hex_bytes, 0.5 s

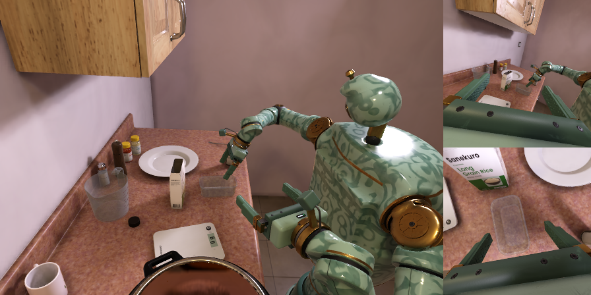R 44 627 945, -44 90 -5, -12 0 99, 110. L 113 372 461, -45 7 89, 89 2 45, 110. Camera 737, 2 49 87, 100 -5 0

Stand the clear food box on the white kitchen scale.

8077348B27F28187E60007FE7FE806800800800000
